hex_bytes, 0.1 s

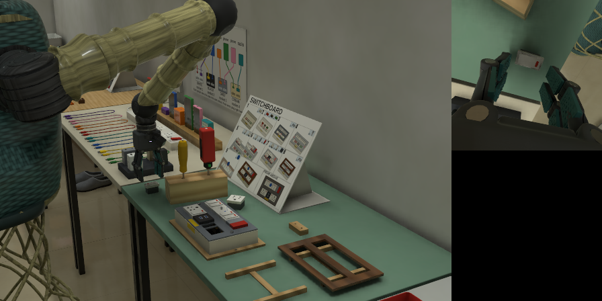R -267 725 1904, 0 100 0, -87 0 -49, 58. Base. Camera 789, -1 32 95, 100 2 0

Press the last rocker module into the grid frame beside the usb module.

8057FC8488008008007AE800800800
